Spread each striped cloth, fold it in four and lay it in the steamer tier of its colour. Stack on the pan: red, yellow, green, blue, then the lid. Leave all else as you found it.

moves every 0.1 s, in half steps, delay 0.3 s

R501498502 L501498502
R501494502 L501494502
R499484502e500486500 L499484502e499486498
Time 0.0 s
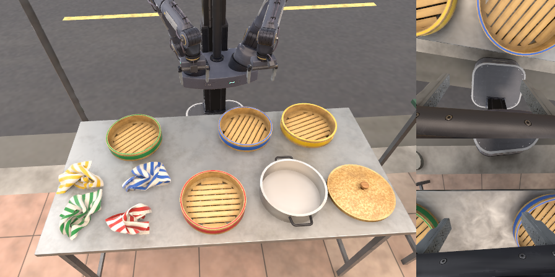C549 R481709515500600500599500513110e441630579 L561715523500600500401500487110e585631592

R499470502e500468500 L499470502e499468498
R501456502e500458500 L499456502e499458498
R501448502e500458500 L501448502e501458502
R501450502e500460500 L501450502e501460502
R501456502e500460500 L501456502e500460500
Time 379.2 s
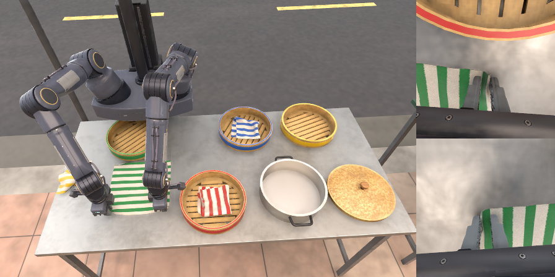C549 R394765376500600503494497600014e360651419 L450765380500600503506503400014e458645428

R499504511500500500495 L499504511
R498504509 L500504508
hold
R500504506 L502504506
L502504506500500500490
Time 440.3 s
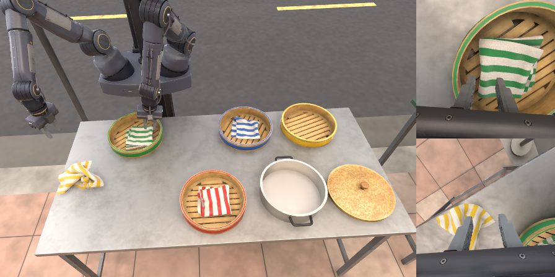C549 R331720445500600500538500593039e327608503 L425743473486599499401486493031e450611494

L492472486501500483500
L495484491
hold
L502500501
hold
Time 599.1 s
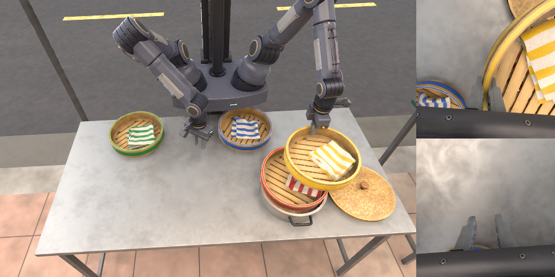C549 R487729432499600500416500554028e437615456 L605713436501600503499503400006e594600490

L539498520494498500500
L537498520
L537498520
L537500519
L535502519
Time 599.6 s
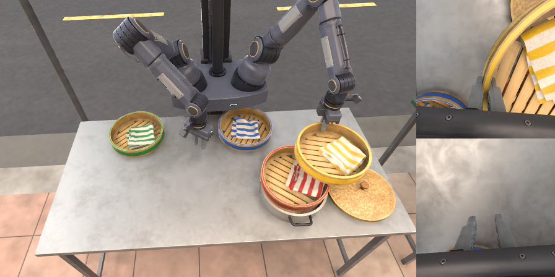C549 R488729432499600500416500554028e437615456 L616714441500600500500500400006e597600494

L537502520
L537504520
L537506520
L535506519
L533506520
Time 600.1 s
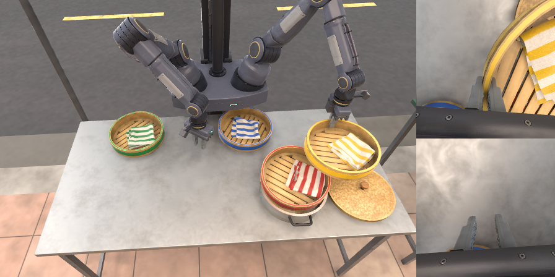C549 R488729432499600500416500554028e437615456 L626715446500600500500500400006e600601495

L535508519
L537508519
L535508521
L535510521
L535510519
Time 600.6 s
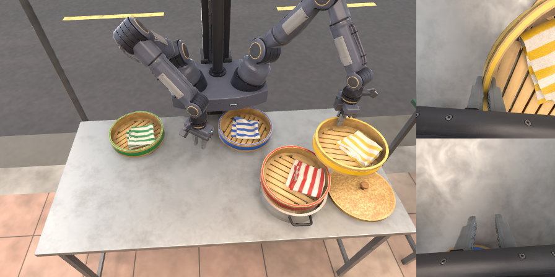C549 R488729432499600500416500554028e437615456 L636718451500600500500500400006e603603495

L535512519
L535512521
L533512520e524516503
L535512519e524516503
L531510520e520516503
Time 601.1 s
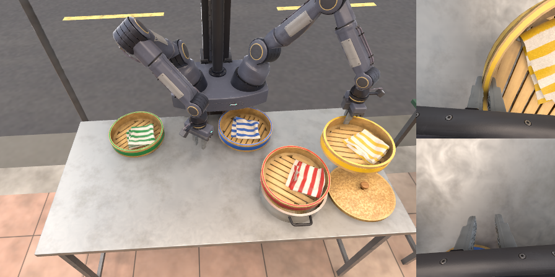C549 R488729432499600500416500554028e437615456 L647722457500600500500500400006e608607495

L518506511e511510501
Le504504501
hold
hold
hold
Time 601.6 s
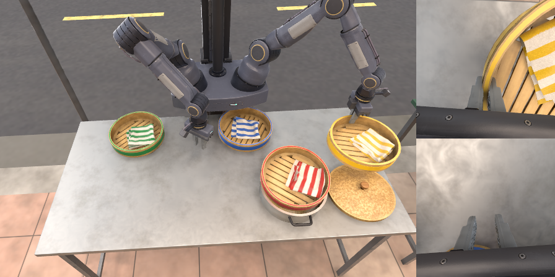C549 R488729432499600500416500554028e437615456 L654725461500600500500500400006e612610495

L499496502
R512492499502502499500
R535482492504504499500
R553476489504504499500
R559476489504506499500 L498496501
R559478487504506499500
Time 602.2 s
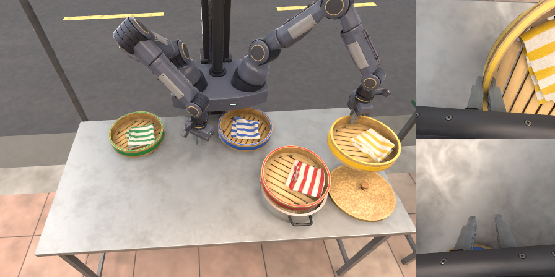C549 R490728432500600501416499555028e439616455 L654725461500600500500500400006e612610495

R557480488504506499500
R559480489504506499500
R561484488504504499500e537520477
R561488488504504499500
R561492488504506499500
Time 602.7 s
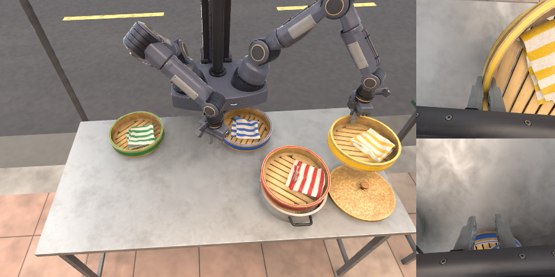C549 R504723428500600504419498559028e446617451 L654725461500600500500500400006e612610495

R561494488504506499500
R561498488502504499500
R560500491502504499500
R562500490502504499500
R561498488502504499500
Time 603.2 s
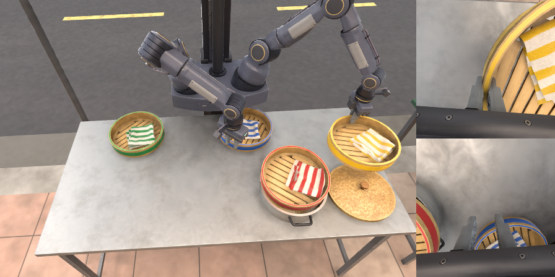C549 R524720424501600509422495563028e461624445 L654725461500600500500500400006e612609495

R566500489502504499500
R566500489502504499500
R566502489502504499500
R566502489
R566504491501502498500
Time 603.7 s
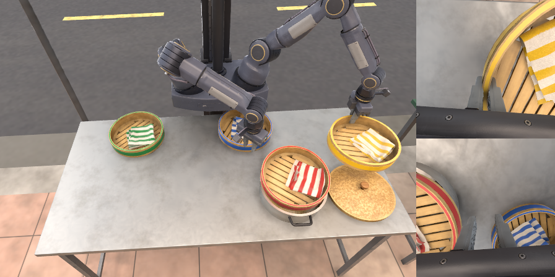C549 R542720421501599511425493565028e476632442 L654725461500600500500500400006e612609495

R550504494501504498500
R522502498502502499500
hold
hold
hold
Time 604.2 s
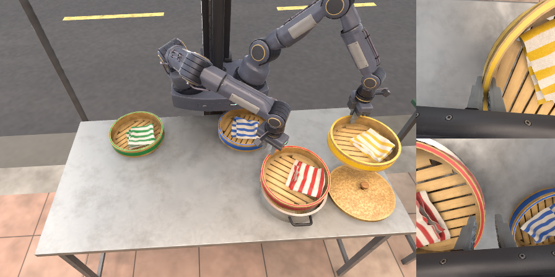C549 R558721418502599514427492567028e489640442 L654725461500600500500500400006e612609495

hold
R499508502
R499518504
R500522506
R500524506
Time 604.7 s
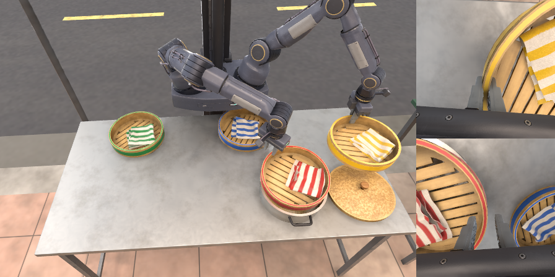C549 R558722418502599514426492567028e489640442 L654725461500600500500500400006e612609495

R500528506498500499500
R499528504
R500532506
R500534506
R500536506
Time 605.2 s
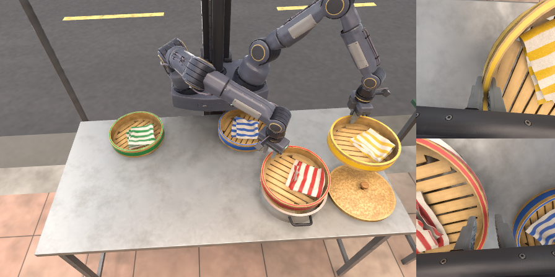C549 R559730419502599513426493567028e490643441 L654725461500600500500500400006e612609495

R498536507
R497522505
R497506503
hold
hold
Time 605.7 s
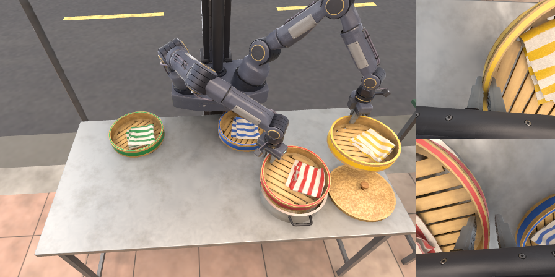C549 R559738420502599513426493567028e491647441 L654725461500600500500500400006e612609495

R498498501500500500488
hold
R499498502
hold
hold
hold
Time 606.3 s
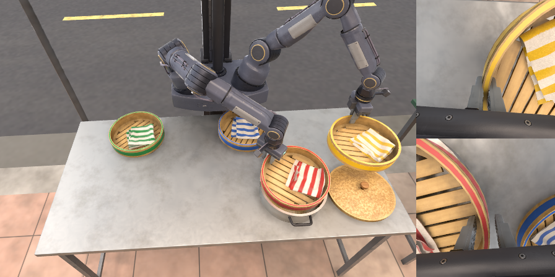C549 R559739420502599513426493567026e491648440 L654725461500600500500500400006e612609495

R499498502500500500492
hold
hold
R499498502500500500495
hold
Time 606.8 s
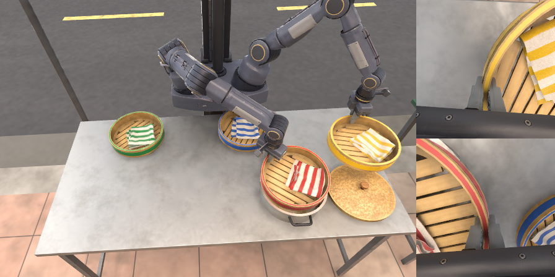C549 R559739420502599513426493567007e492648440 L654725461500600500500500400006e612609495

hold
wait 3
R496492501
R496486501
R498484501499498498500
R499488498498498499500
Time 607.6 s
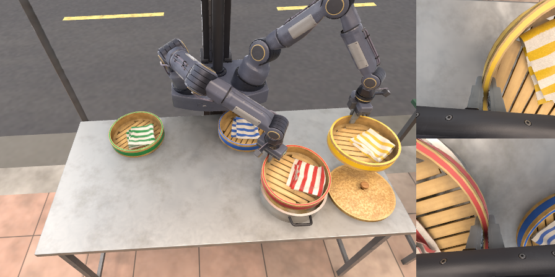C549 R559739420502599513427492568006e492648440 L654725461500600500500500400006e612609495

R497488497493498498500
R497490497491500496500
R496490495489500497500
R496494495489500499500
R498494494489500499500
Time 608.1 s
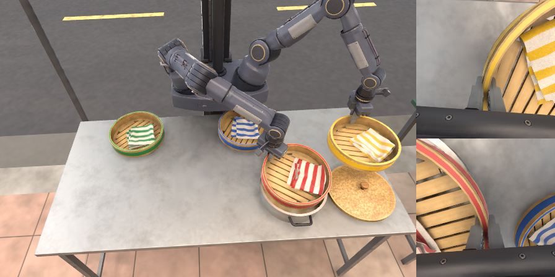C549 R559736420501599512426493567006e491646441 L654725461500600500500500400006e612609495

R498494494489500499500
R498494494489500499500
R498496492491500498500
R498498492
R498502492498500499500
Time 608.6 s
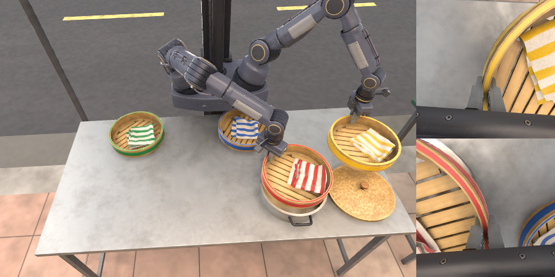C549 R558735418501600503426499567006e492642442 L654725461500600500500500400006e612609495

R497506490
R495506491498500499500
R496502495
hold
hold
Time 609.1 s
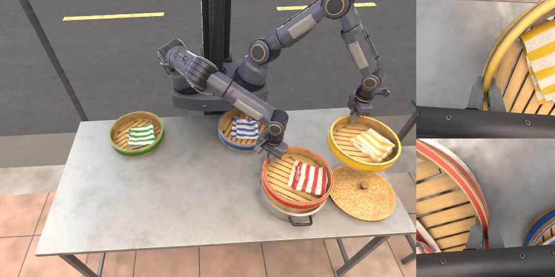C549 R558737415500600500426500567006e492644442 L654725461500600500500500400006e612609495

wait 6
R498498499
R496500495
R496502493
R498500494
R499500496498502499500
R497500497
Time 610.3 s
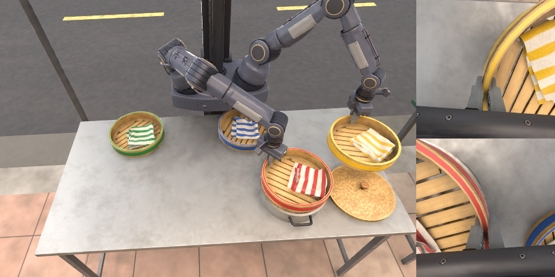C549 R558737414500600500426500567006e492644442 L654725461500600500500500400006e612609495

R498500499
hold
hold
hold
R498498501
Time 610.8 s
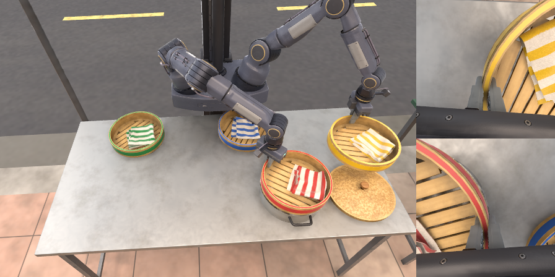C549 R557738413500600500426500568006e492645442 L654725461500600500500500400006e612609495

R498500501
R498502501
R500502500
R500502500
R499502502
R499502502
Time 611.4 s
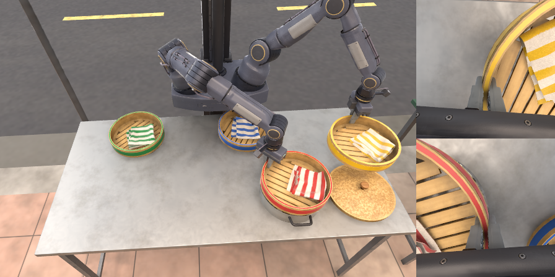C549 R557739413500600500426500568006e493646441 L654725461500600500500500400006e612609495

R498504501499500496500
R498504501
R499502502
R501502502
R500502500
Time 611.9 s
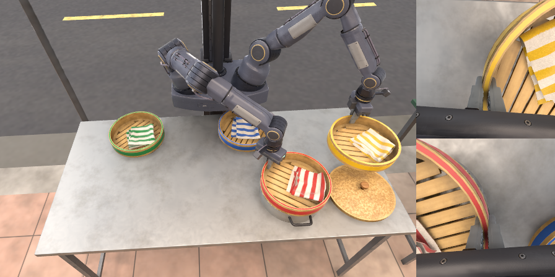C549 R557741413501600500426501568006e492647441 L654725461500600500500500400006e612609495

R498504501
R498504501
R498496501499500498500
hold
hold
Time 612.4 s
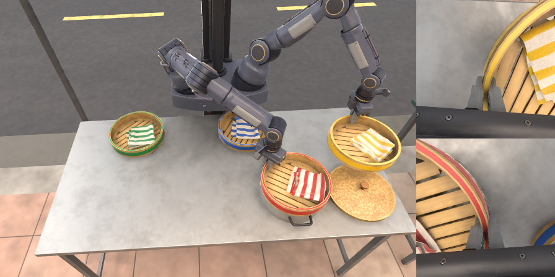C549 R557742413501600499426502567006e493647441 L654725461500600500500500400006e612609495

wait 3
R499496502500500500500
R497496503
R495498504500502500500
R495498504500502500500
hold
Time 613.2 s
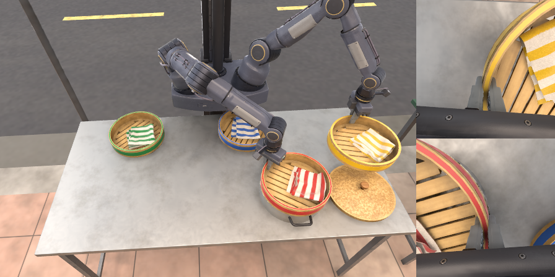C549 R557742413501600500426501567006e493647441 L654725461500600500500500400006e612609495

R498498501500502500500
hold
hold
R496500501
hold
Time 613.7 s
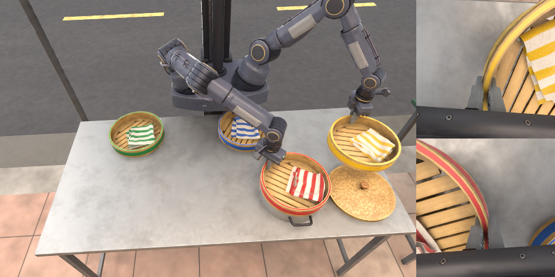C549 R557742413499600501426499568006e493648441 L654725461500600500500500400006e612609495

R496500501
R498502501
R498504501
R497504503
R497496503
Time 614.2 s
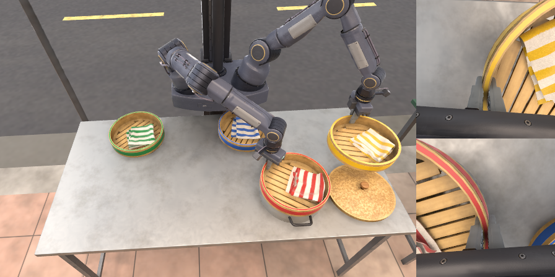C549 R557743413500600500426500568006e493648441 L654725461500600500500500400006e612609495

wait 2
R498498501
R498498501499500498500
hold
R499498502501502502522
hold
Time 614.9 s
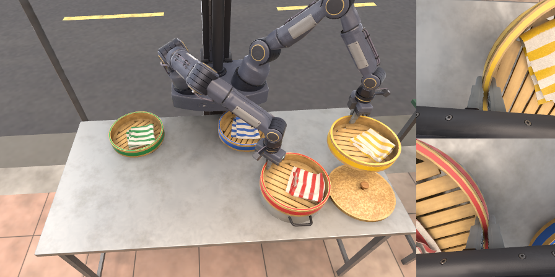C549 R557743413500600500426500568006e492648441 L654725461500600500500500400006e612609495

hold
hold
hold
hold
hold
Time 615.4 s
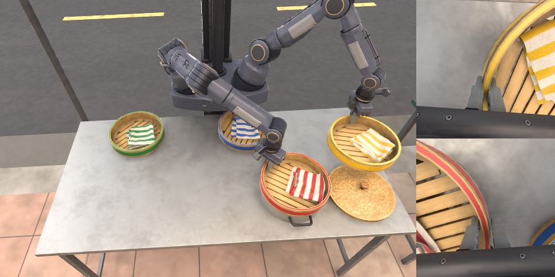C549 R557743413499600500427499568028e493648441 L654725461500600500500500400006e612609495

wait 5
R496472501
R496444501
R499436502
R499444502500498500500
R498456501
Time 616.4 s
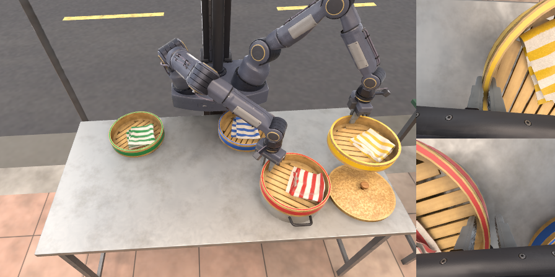C549 R557739413499600500427499568028e492645442 L654725461500600500500500400006e612609495

R498468501499498498500
R502482499496486499500
R506490498492474500503
R511494495492470500500
R514494492491468498504
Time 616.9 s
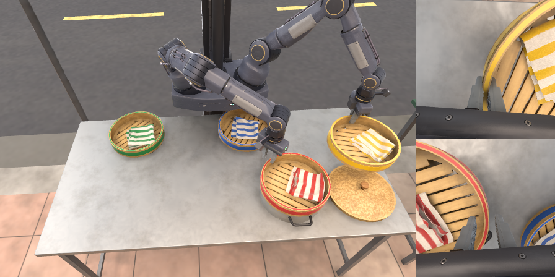C549 R557727413500600500425500566028e490639443 L654725461500600500500500400006e612609495

R518496491491468498500
R524496489490468501500
R528496488490468501500
R529494485491468498500
R529496485491468498503
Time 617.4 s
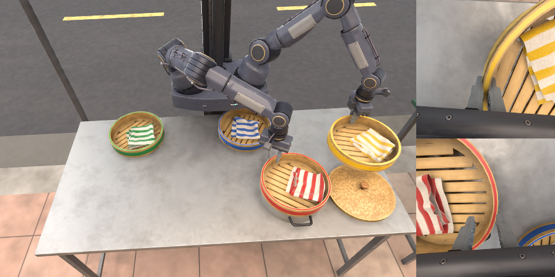C549 R561726410501600492409505541032e493640444 L654725461500600500500500400006e612609495

R529496485489470499504
R530496487489470499500
R528498488492468500500
R527498486492468500500
R527498486489468499500
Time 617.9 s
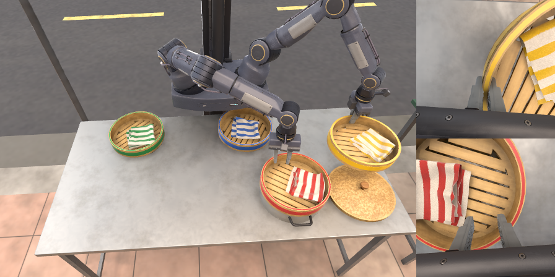C549 R570725406505599484401507512036e498644445 L654725461500600500500500400006e612609495

R531500485489468499503
R530502483491470498504
R532504482491470498500
R534504482489468499500
R533506484489468499500
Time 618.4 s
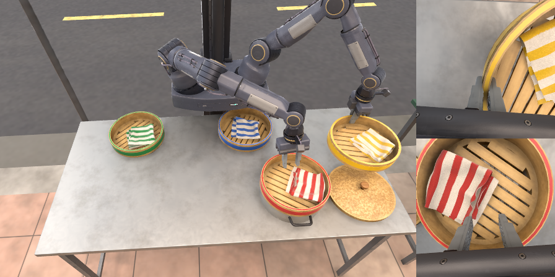C549 R579725402511597478402506480040e503650446 L654725461500600500500500400006e612609495

R529506485491468498500
R525508486489468499503
R522508489490470501504
R517508493492468500500
R510512497491470498500
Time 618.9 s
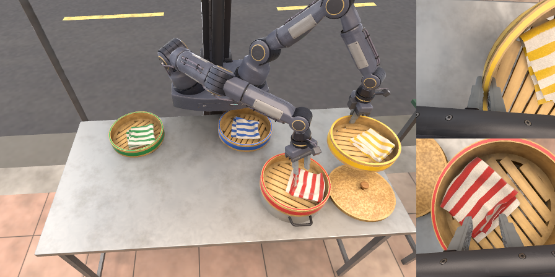C549 R588727396519595474413504451043e509657448 L654725461500600500500500400006e612609495

R502520499493484498500
R499528502498494499500
R497540503
R496544501
R496528501
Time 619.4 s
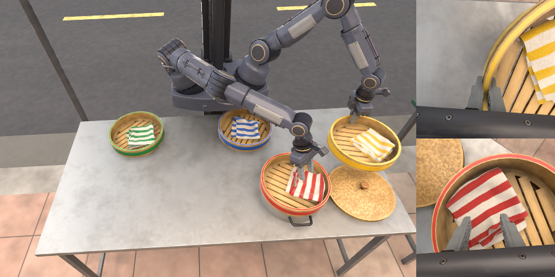C549 R592732395525593473426500432044e509662447 L654725461500600500500500400006e612609495

hold
hold
hold
hold
hold
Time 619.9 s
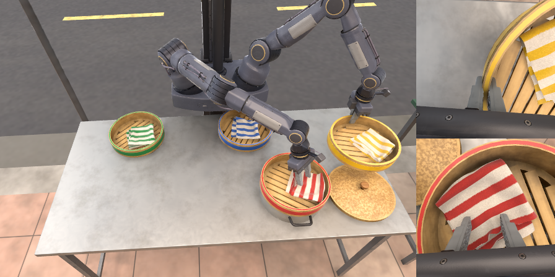C549 R591740394525593473427500432044e509666447 L654725461500600500500500400006e612609495

hold
R497496505
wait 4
R498500501
R498504501
R499506502
R497504503
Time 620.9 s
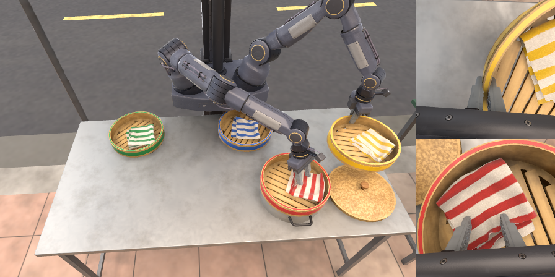C549 R591740395525593473426500432044e509666447 L654725461500600500500500400006e612609495

R497504503
R498504501
R499504502500502500500
R499504502
R497504503
